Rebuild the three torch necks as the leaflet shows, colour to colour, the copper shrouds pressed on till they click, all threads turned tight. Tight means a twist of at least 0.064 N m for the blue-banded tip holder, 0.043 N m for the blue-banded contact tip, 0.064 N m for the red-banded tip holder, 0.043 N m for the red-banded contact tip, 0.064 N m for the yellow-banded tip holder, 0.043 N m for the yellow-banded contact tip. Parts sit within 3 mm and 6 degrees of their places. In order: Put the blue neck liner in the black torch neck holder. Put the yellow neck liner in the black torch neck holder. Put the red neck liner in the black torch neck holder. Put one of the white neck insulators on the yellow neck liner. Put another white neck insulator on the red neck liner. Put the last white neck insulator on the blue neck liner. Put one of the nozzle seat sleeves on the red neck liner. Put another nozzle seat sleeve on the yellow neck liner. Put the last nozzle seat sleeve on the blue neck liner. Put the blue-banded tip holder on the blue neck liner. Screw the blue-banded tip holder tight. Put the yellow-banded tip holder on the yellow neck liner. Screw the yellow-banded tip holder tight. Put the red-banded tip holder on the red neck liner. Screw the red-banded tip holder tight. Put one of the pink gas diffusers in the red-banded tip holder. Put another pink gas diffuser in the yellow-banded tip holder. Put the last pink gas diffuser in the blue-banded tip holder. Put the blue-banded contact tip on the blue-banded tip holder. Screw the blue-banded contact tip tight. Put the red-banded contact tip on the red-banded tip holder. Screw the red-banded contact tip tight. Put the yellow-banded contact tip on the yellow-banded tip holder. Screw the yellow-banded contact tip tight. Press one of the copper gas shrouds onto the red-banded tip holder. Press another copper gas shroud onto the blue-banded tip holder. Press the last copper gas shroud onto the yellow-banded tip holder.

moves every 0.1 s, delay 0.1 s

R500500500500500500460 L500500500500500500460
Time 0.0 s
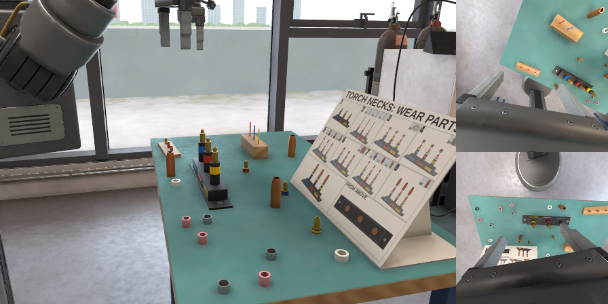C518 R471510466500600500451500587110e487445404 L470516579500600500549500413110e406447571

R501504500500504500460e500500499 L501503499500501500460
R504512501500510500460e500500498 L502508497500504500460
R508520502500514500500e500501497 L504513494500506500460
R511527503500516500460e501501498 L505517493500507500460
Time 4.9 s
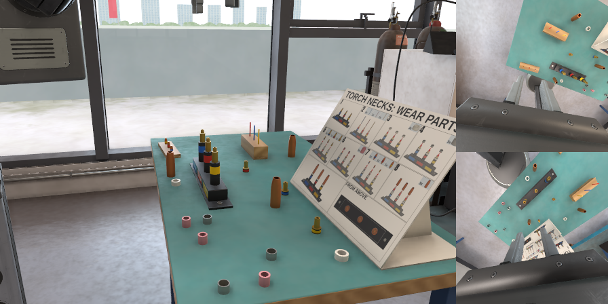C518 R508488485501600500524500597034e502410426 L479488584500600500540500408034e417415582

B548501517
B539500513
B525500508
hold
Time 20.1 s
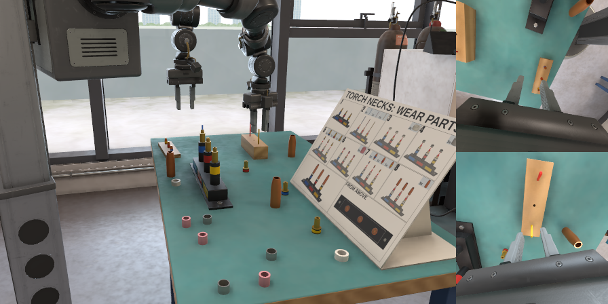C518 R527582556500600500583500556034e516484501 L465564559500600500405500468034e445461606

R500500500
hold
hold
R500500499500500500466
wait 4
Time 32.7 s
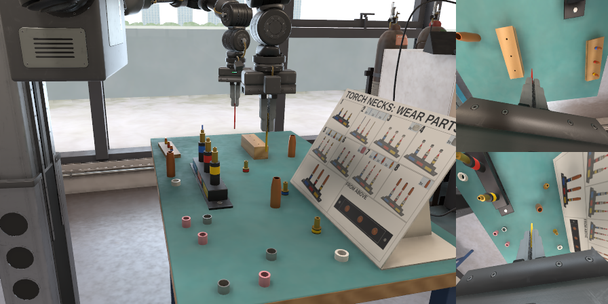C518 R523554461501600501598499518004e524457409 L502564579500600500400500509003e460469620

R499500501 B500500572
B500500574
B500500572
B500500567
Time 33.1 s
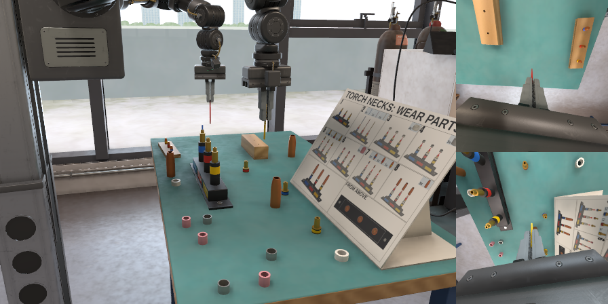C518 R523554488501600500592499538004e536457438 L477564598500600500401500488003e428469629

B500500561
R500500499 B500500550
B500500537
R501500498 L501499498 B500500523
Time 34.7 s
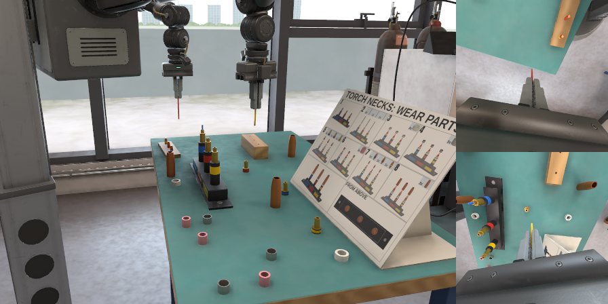C518 R521555523501600500583499555004e536459473 L452564610500600500405500469003e402469631

R510509555
R510514553
R510521548
R508524541
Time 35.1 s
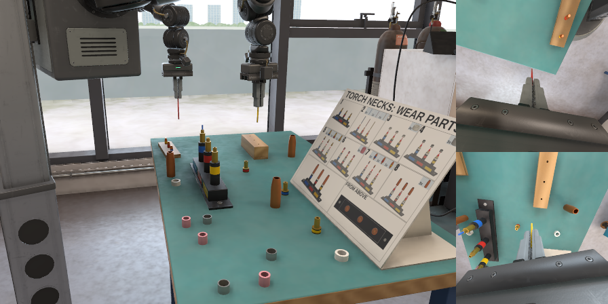C518 R525559545500600500583500555004e525466490 L452564610500600500405500469003e402469631

R506528529500500500500
R503528517
R502528507
R502526501
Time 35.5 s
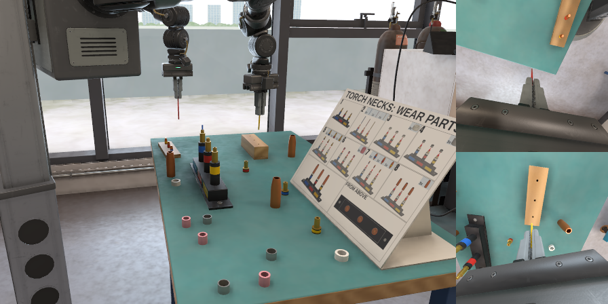C518 R526570556500600500583500555004e518475500 L452564611500600500405500469003e402469631

R501521499
R500514499
R500506500
hold
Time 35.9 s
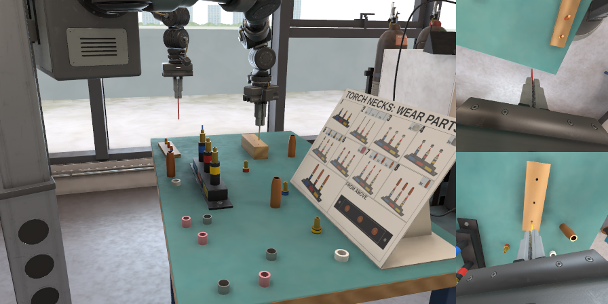C518 R527577555500600500583500555004e517480500 L452564610500600500405500469003e402469631

hold
hold
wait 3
R500501500
R500503500
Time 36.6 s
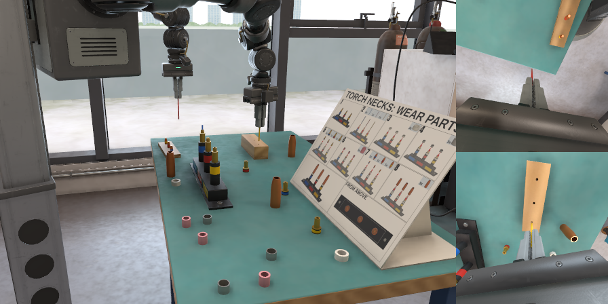C518 R527577556500600500583500555004e517480500 L452564610500600500405500469003e402469631

R500506500
R500507500
R500507499
R500506499
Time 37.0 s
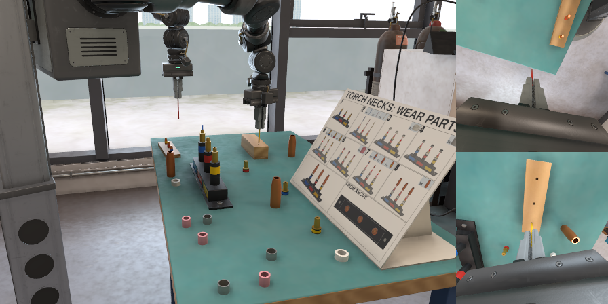C518 R527579556500600500583500555004e517482501 L452564610500600500405500469003e402469631

hold
R500501500
hold
hold
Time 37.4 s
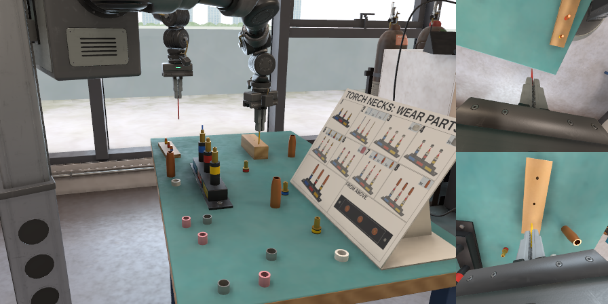C518 R527581556500600500583500555004e517483501 L452564610500600500405500469003e402469631

R500507500
R500515500
R500519500
R500518500e496517501
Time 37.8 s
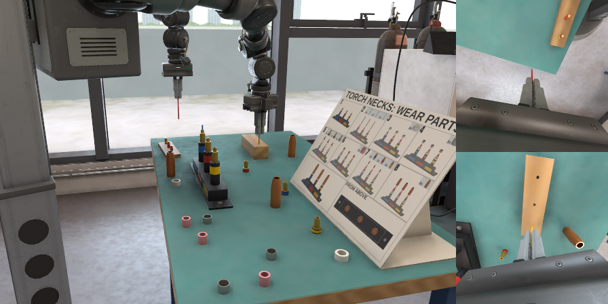C518 R527585556500600500583500555004e516486502 L452564610500600500405500469003e402469631

R500514500e497516501
R500510499
hold
R500503499
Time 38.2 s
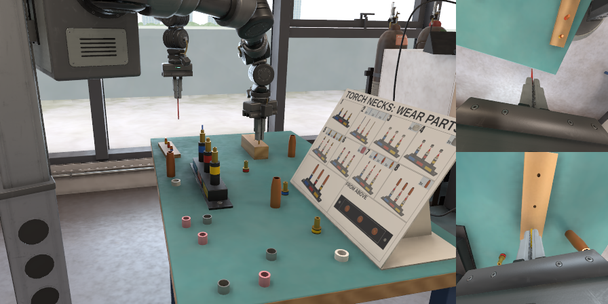C518 R527589556500600500583500555004e514490502 L452564610500600500405500469003e402469631

hold
hold
R500501499500500500522
hold
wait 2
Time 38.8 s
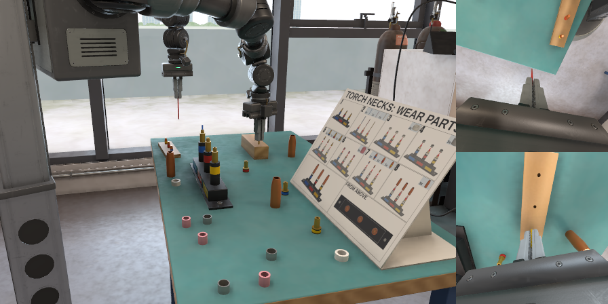C518 R527589556501600499583500555012e514491502 L452564610500600500405500469003e402469631

hold
hold
R500498500
R500493501
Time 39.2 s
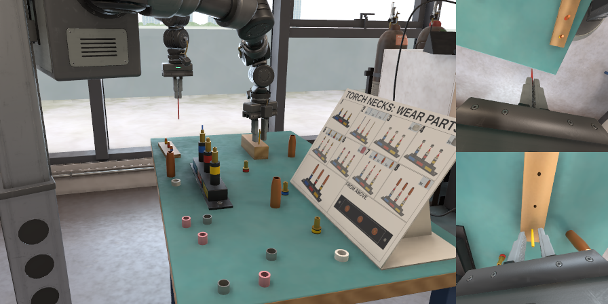C518 R527589555500600500583500555026e515491502 L452564610500600500405500469003e402469631

R500488501
R500485501
R499485501
R499488501
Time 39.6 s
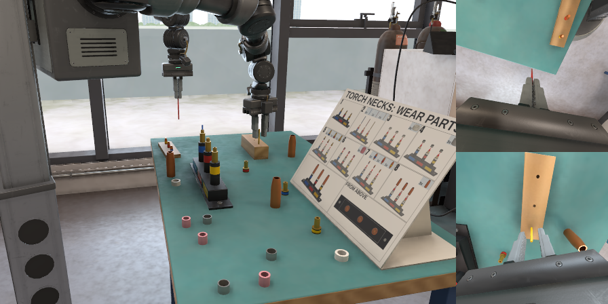C518 R527585556500600500583500555026e516487501 L452564610500600500405500469003e402469631

R499491501
hold
hold
hold
